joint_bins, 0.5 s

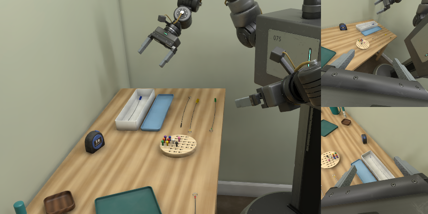R joints 159 9 129 144 51 -18 -76, 461 -407 253, 78 5 -62, 32 -89 33, 110. L joints 86 61 -58 114 -57 44 -101, 455 202 290, -6 -88 -47, -100 5 4, 110. Torso joints 625. Camera 1015 795 650, -39 -82 -42, -88 46 -8

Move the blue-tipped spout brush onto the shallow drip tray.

128 129 127 128 128 129 127 255 128 127 128 128 128 128 128 255 128
